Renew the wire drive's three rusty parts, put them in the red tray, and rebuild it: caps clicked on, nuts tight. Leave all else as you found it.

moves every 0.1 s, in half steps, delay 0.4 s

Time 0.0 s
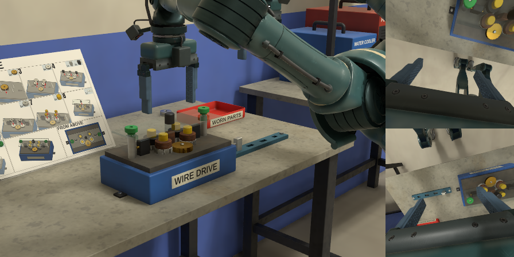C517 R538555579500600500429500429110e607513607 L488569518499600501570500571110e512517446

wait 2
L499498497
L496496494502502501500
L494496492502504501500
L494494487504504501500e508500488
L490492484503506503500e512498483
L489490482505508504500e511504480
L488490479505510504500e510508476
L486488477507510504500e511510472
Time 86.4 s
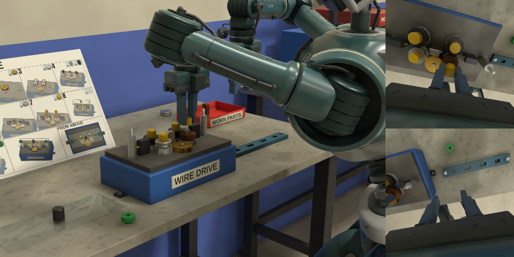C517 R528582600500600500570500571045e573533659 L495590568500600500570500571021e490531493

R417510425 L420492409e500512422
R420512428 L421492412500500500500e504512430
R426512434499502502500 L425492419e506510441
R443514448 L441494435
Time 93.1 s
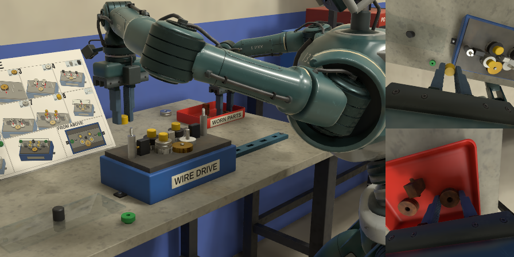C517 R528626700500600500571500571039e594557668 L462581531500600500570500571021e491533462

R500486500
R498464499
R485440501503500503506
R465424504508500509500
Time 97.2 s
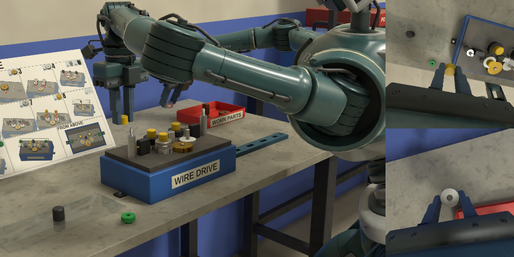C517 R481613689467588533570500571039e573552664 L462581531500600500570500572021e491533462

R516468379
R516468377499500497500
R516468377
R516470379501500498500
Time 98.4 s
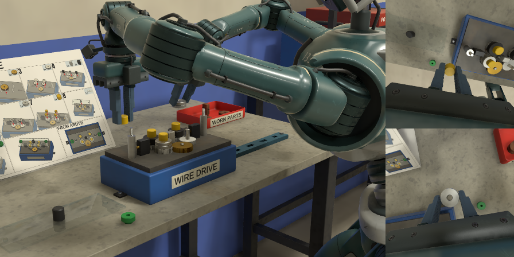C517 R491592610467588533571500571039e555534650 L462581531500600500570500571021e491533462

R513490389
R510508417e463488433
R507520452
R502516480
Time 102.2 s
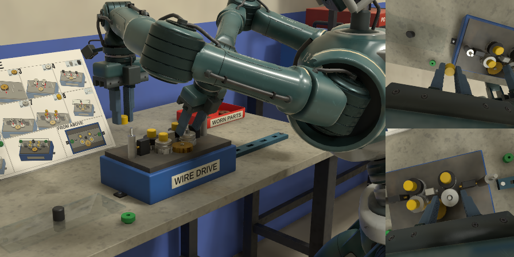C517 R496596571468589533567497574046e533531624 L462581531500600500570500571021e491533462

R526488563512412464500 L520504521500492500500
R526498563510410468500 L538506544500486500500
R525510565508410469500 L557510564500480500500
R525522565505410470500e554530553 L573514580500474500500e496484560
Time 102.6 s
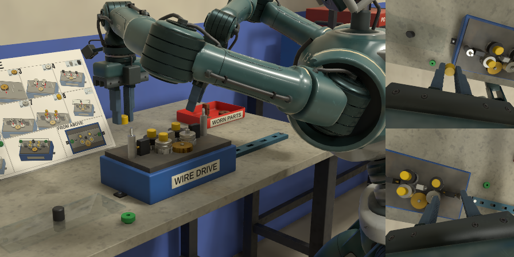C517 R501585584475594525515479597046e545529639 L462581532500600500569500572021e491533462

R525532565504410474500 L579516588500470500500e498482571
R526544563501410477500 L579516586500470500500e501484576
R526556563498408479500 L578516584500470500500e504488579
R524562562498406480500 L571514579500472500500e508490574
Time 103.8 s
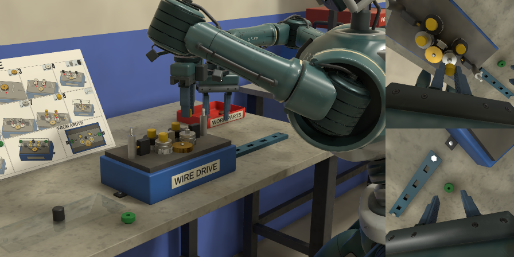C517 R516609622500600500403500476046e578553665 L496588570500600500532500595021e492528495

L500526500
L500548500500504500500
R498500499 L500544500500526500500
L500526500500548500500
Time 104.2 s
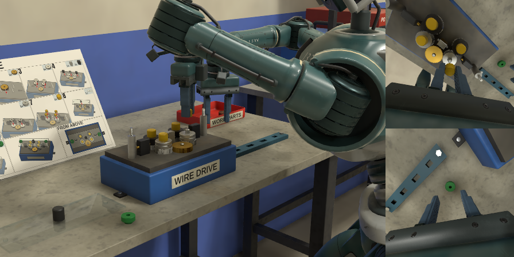C517 R517610623500600500404500472046e578553665 L496588569500600500532500595021e492527495

L500516500500556500500
L500514500500552500500e496512499
L500514500500532500500e498506499
L500514500500512500500
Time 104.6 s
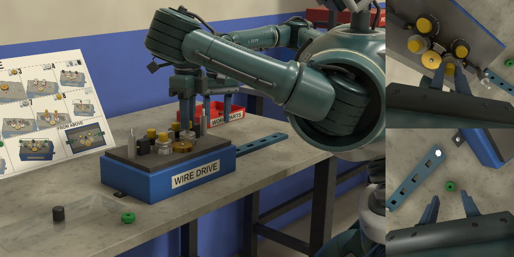C517 R517609623500600500404500472046e578553665 L496596570500600500549500587021e490533495

hold
hold
L502504501
L502498501
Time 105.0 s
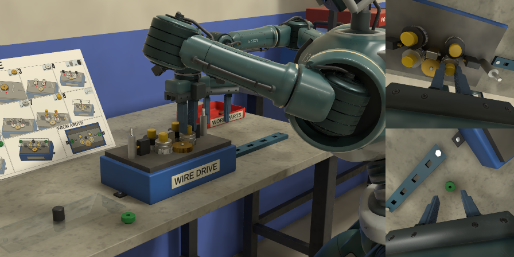C517 R517609623500600500404500473046e578553665 L496598570499600500570500572021e489535495

L502496501
hold
hold
L500500500500500500500
hold
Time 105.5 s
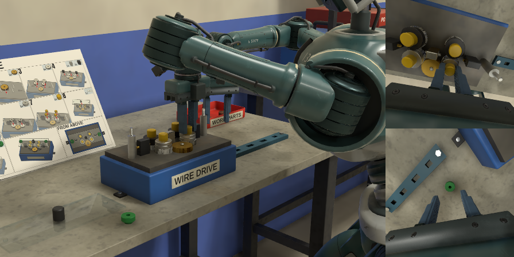C517 R516610623500600500404500473046e578553665 L496598569500600500570500571021e489535496

hold
hold
L500500500500500500511
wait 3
L499490497
L494466494
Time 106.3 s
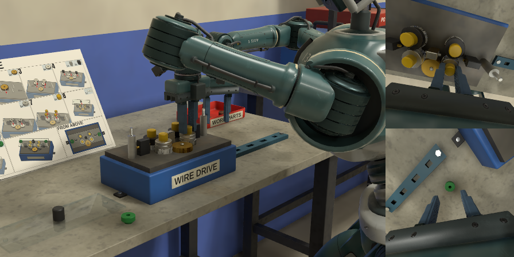C517 R517609623500600500404500473046e578553665 L496598569500600500570500571029e489535496

L481448481500500500508
L455448458
L432458436
L419468424e498496426
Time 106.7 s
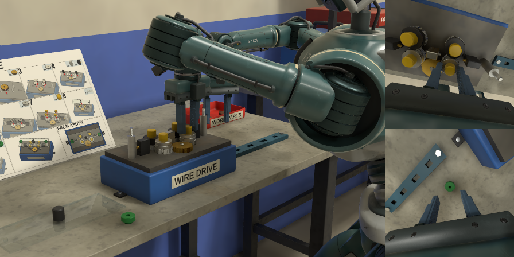C517 R517609623500600500404500473046e578553665 L496597569500600500570500571032e489533495

L416476421e500502429
L416484421500500500500e502504434
L416494421
L416506421
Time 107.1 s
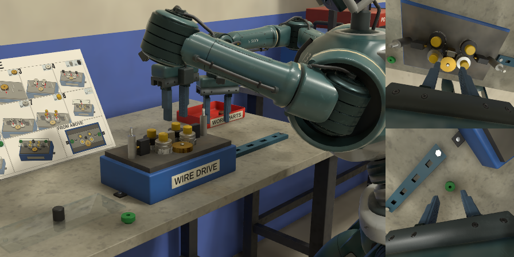C517 R517609623500600500404500473046e578553665 L485586558500600500570500571040e489531481

L418522421
L419538424
L421548424e500528466
L423552427e500526473
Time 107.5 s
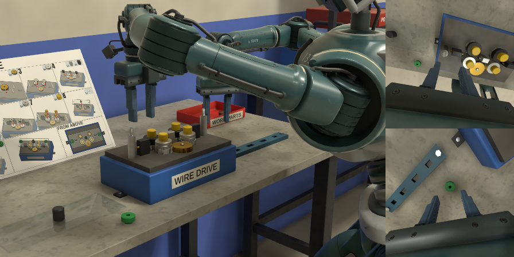C517 R517609623500600500404500473046e578553665 L466583540500600500570500571040e489534468

L426548430500500500500e497528482
L428548431e498528487
L434544437
L449534450
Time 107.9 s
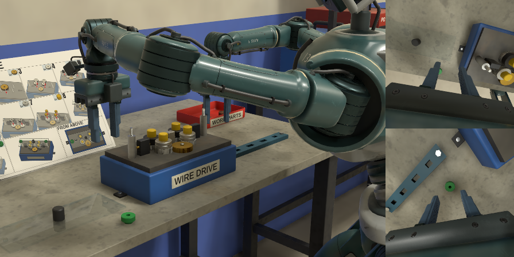C517 R517609623500600500404500473046e578553665 L449592524500600500570500571040e489541460

L468520469
L485508487
hold
hold
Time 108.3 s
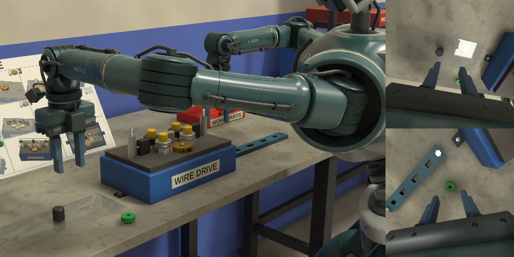C517 R517609623500600500404500473046e578553665 L434602509501600500570499571040e489547458

hold
hold
L499528502500500500497
L499558502500500500497
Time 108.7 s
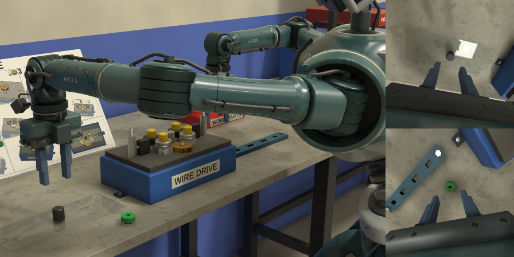C517 R517609623500600500404500473046e578553665 L431604506500600500570500571040e488547458

L500570500
L500564500e497520503
L500556500
L500546500
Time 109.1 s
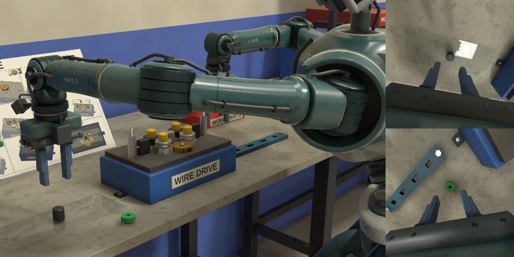C517 R517609623500600500404500473046e578553665 L431608506500600500570500571037e488550458

L500528500
hold
hold
L500500500500500500473
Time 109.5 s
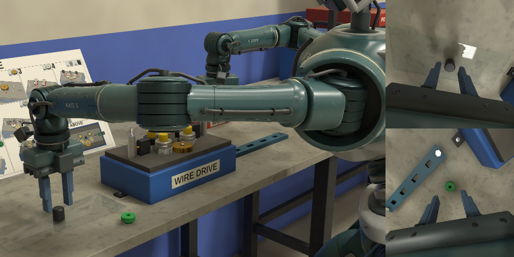C517 R517609623500600500404500473046e578553665 L430622506500600500570500572037e487555459

L500500500
hold
hold
hold
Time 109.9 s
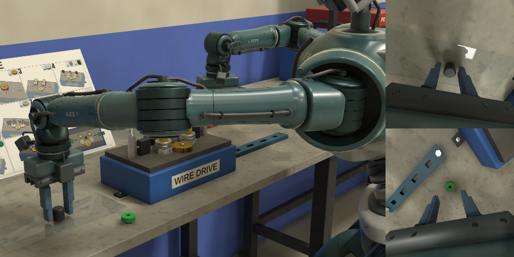C517 R517609623500600500404500473046e578553665 L430624506500600500570500571036e487555459

hold
L500472500
L500442500
L500410500
L500392500
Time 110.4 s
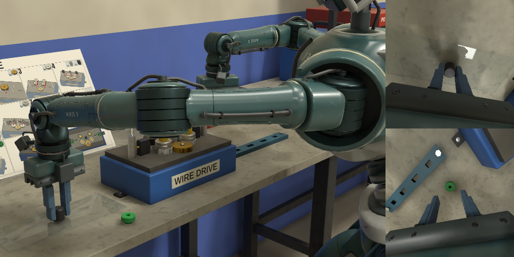C517 R517609623500600500404500473046e578553665 L430624506500600500570500572023e487556459

L501380504e506446508
L505380510e506446514
L525392527e508450513
L545414548e508456513
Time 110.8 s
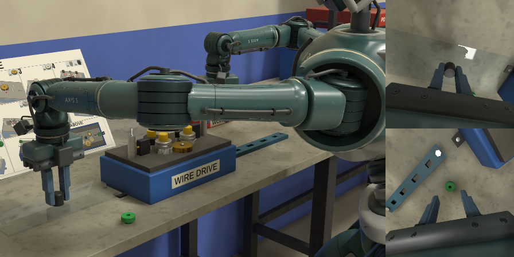C517 R516609623500600500404500473046e578553665 L431609506500600500570500571023e488549458

L564446569e506468513
L576476583e501482517
L583492588500500500500e498486525
L583498588e498484531
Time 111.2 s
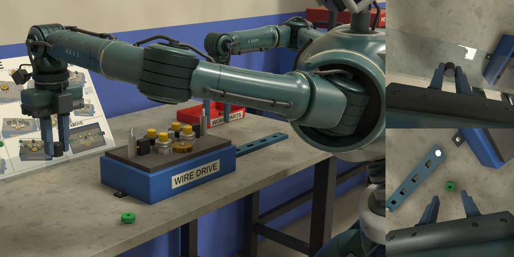C517 R516609623500600500404500473046e578553665 L434585511500600500570500571023e490538461

L581500587
L583500589
L583500589
L581498587e501484561
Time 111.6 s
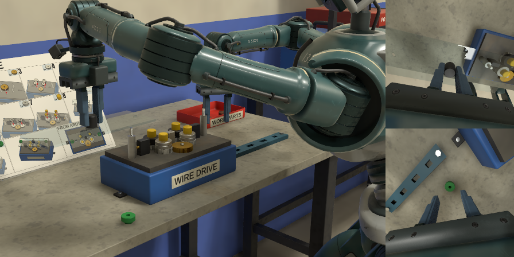C517 R517610623500600500404500473046e578553665 L451580529500600500570501571023e490534466

L580500584e505482564
L575500581e506484565
L561500566
L542498545
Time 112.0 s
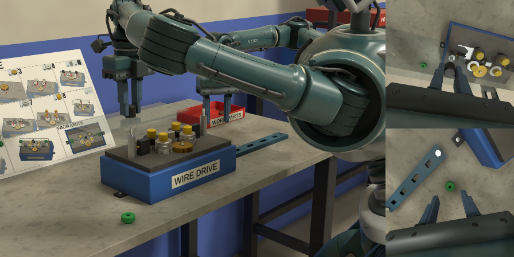C517 R516609623500600500404500473046e578553665 L469580548500600500570500571023e489531478

L520498521
hold
hold
hold
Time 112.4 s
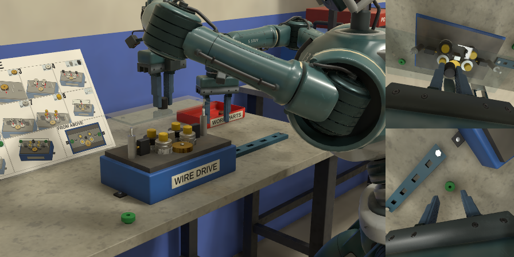C517 R517609623500600500404500473046e578553665 L484580564500600500570500571023e491528491

hold
L500518500
L498536499
L498536499
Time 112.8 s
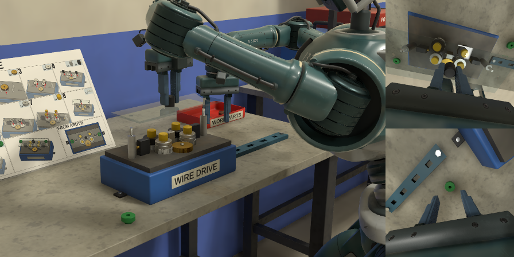C517 R517609623500600500404500473046e578553665 L486580566500600500570500571023e491528491

L500526500
L502524501
L500526500
L500518500
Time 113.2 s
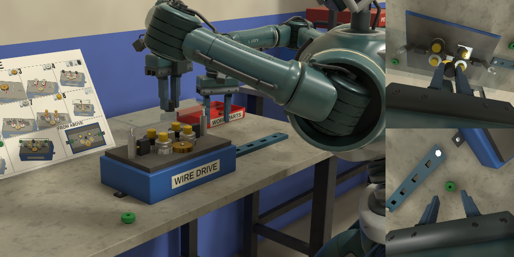C517 R516609623500600500404500473046e578553665 L485585566500600500570500571023e489531491

hold
hold
L500500500
hold
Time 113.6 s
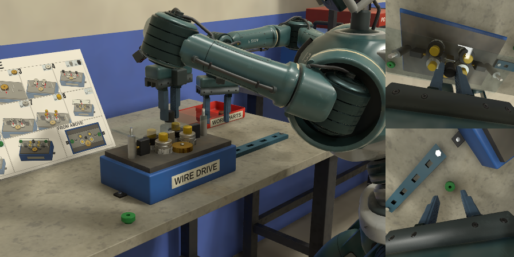C517 R517609623500600500404500473046e578553665 L485590566500600500570500571023e489533491

hold
hold
L500500500500500500515
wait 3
L500490500
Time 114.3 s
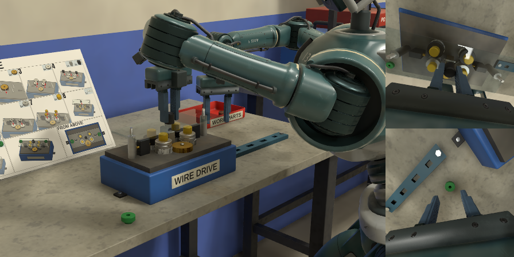C517 R517609623500600500404500473046e578553665 L485590566500600500570500571023e489534491

L499466497500498500500
L494452479500486500508
L482460440500460500500
L468480404500438500500e504484409
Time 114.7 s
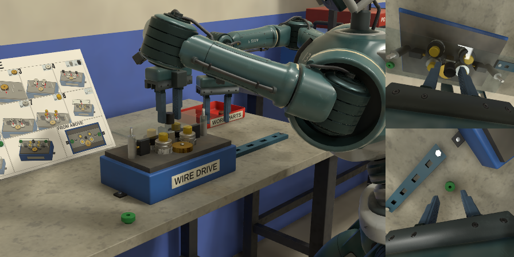C517 R517609623500600500404500473046e578553665 L485590566500600500570500571038e489533491

L462502389500428500500e508492396
L463518387500424500500e511504394
L463526385498424499500e516512398
L465536388498426499500e520518404
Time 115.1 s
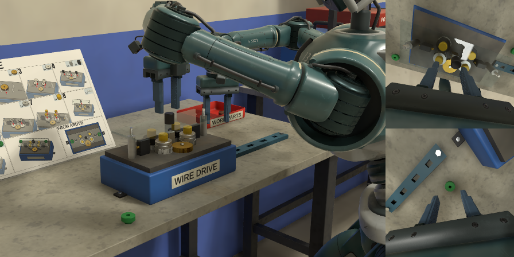C517 R517609623500600500404500473046e578553665 L483582557500600500554500584046e490529479

L466550395498430499500
L468562402497436501500
L473576414499444502500
L479576428500454500500
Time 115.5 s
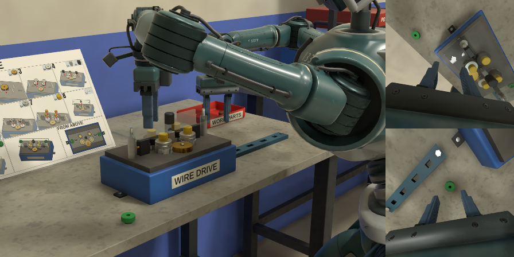C517 R517609623500600500404500473046e578553665 L474586532500600500499500600046e493532456

L484562446500466500500
L489540467498478499500
L496518486498490499500
hold
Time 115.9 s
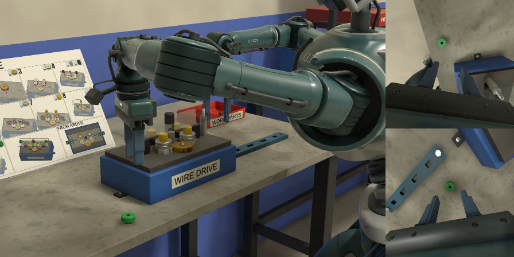C517 R517609623500600500404500473046e578553665 L468601511500600500454500589046e498540441

hold
R500524500500500500497 L500522500499500502497e499498502
R500548500 L497546501
R500558500 L497556501
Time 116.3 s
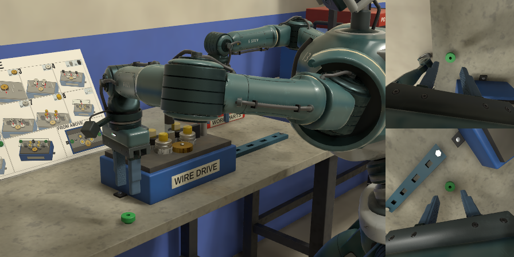C517 R517609623500600500404500473046e578553665 L466608505501600500442501581046e499543439

R500556500 L500556500
R500550500 L500550500
R500542500 L500540500
R500524500 L502522501
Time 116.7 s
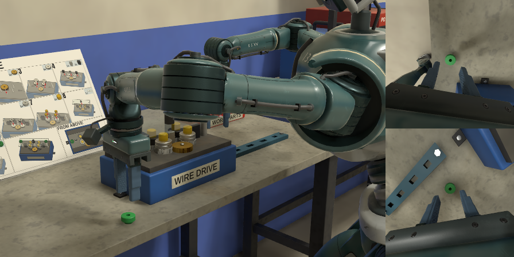C517 R517616623500600500404500472043e578556665 L466615505500600499442500581043e498545440

hold
hold
R500500500500500500474 L500500500500502500474
hold
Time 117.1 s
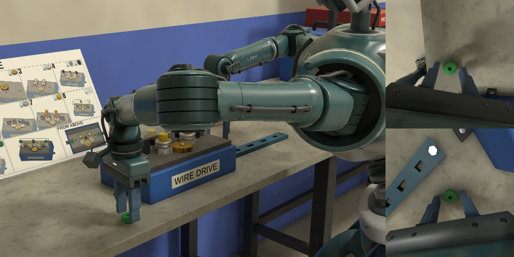C517 R517627623500600500404500473043e577559665 L466625505500600499442500581043e497548441

hold
hold
hold
hold
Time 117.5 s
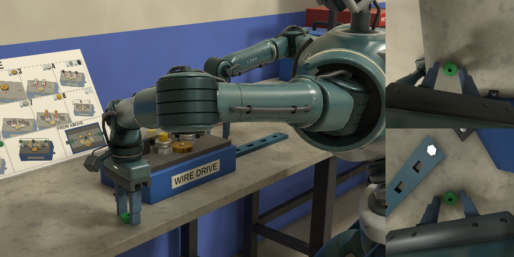C517 R517627623500600500404500473034e577559665 L466625505500600499442500582037e496548441

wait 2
R495476488500488500500 L498478512500498500500
R491452474500474500500 L497452528500494500500
R489428461500460500500 L499428544500494500500e491462529
R488412452500452500500 L500414552500492500500
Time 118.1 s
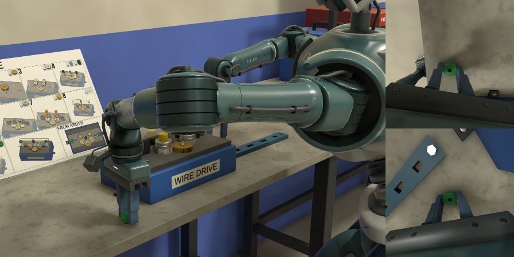C517 R517627623500600500404500473029e577559665 L466625505500600499442500582028e496548441

R485402447500446500500e456454480 L498404558500492500500
R484402446501444498500e455450477 L498404560500492500500
R481404441500440500500 L496404564500490500500
R481410435500434500500 L497410568500490500500
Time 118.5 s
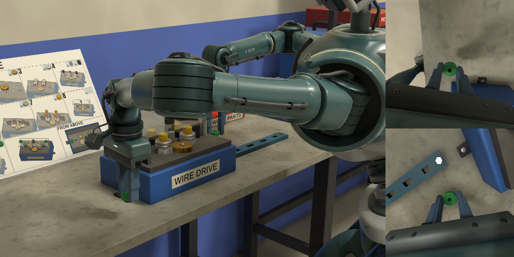C517 R514612615500600500415500447029e571554663 L466610514500600500438500579028e495541447

R479426428502428501500 L498428577500490500500
R478446426500424500500 L498446585500488500500e493468580
R480470437500436500500 L497466575502490501500e496476570
R485486455500454500500 L499482554502492501500
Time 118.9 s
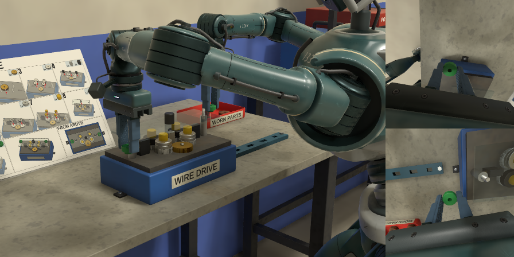C517 R510590602500600500448500414029e560544657 L465590528500600499433500574028e492532459

R493496477500476500500 L500494527
R498500493 L499500508
hold
hold
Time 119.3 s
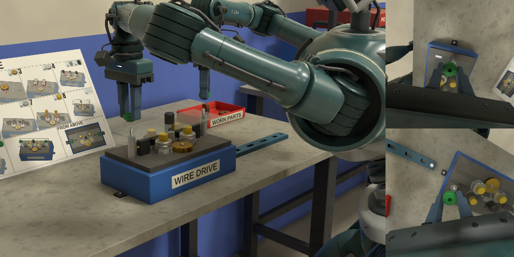C517 R506582588500600500494500400029e549540648 L465581544500600500428500569028e491527474

R501518503500498500500 L500520500500496500500
R503534503500492500500 L499536502500490500500
R501532503500476500500e504512508 L497532501499476502500
R502520501500458500500 L500518500499458502500
R502514501500442500500 L503514499500442500500
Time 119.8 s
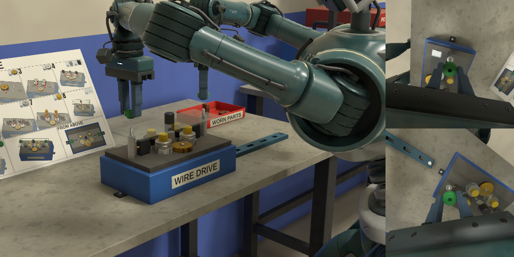C517 R506583587500600500497500400029e548541647 L465581545500600500427500568028e491528475

R500514500500434500500 L500514500500434500500e503492503
R500512500500444500500 L500512500500444500500e503490503
R500508500500460500500 L500508500500460500500
R500504500500480500500 L499506497500476500500
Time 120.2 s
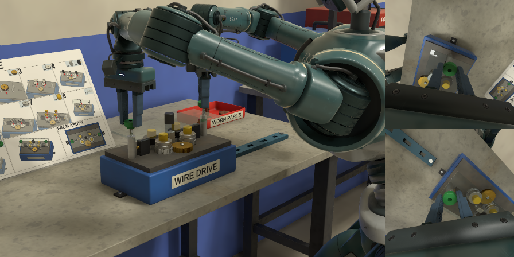C517 R506589588500600500521500402029e548544648 L465588545500600500413500549028e490529475

hold
hold
R500504500500548500500 L500506500500546500500
R500504500500596500500 L500506500500596500500
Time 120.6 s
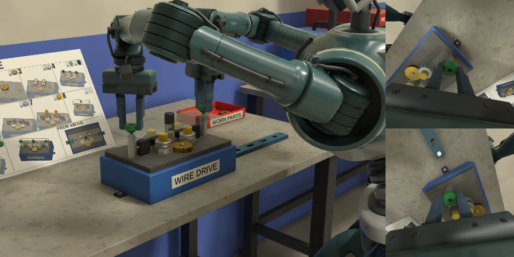C517 R506591588500600500554500416029e548546649 L465589545500600500401500515029e491528475

R500504500500616500500e504484499 L500506500498618499500e494518498
R500504500500620500500 L500506500500620500500
R500504500498622499500 L500506500501620498500e492518498
R499504502498620499500 L500506500499620497500
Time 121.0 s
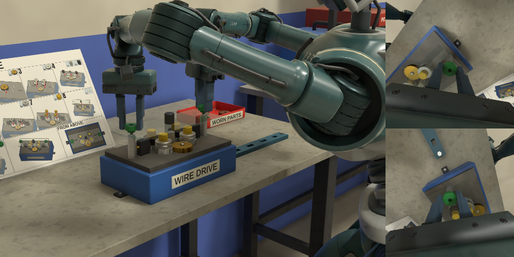C517 R506591588500600500533500406029e548545649 L465589545500600500407500537028e490530475

R499504502498620499500 L500506500499622497500
R499504502498622499500e506484500 L500506500499622497500e496516499
R501504503498620499500 L499506502499620497500
R501504503500620500500 L499506502500620500500
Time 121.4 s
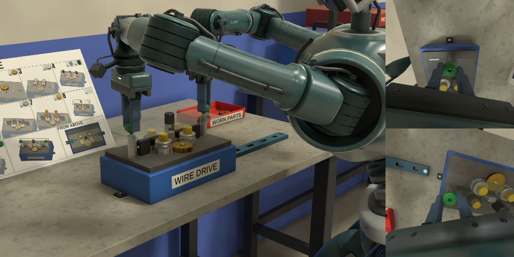C517 R506591587500600500448500415029e549542648 L465589545500600500469500595028e489533474

R501504503500622500500e506482500 L499506502500620500500e496516501
R503504503500620500500 L499506502501620498500
R503504503500620500500 L499506504501622498500e495514503
R503504503499620497500 L501506504500620500500
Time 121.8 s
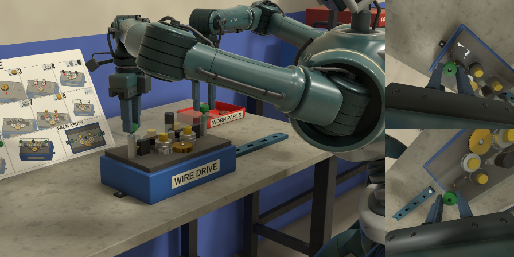C517 R506591587500600500401500487029e550538648 L465589545500600500556500583028e487537473

R505504504499620497500 L501506504500620500500
R505504504501620498500e508478496 L501506504501620498500e497514501
R506504502499620497500 L501506504501620498500
R506504502499620497500 L503506503501620498500
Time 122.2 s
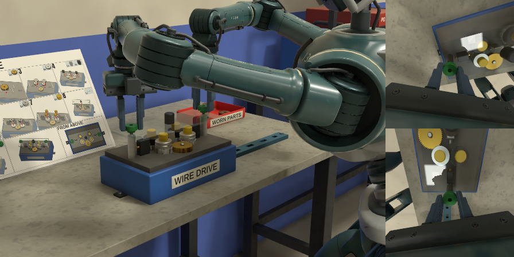C517 R506591587499600500428500570029e551534647 L465589545500600500600500508028e487539473

R506504502499622497500e506476494 L503506503501622498500e497512501
R506504502499622497500 L503506503501622498500
R506504500498620499500 L503506503499620497500
R504504499498620499500 L503506503499620497500e499508504
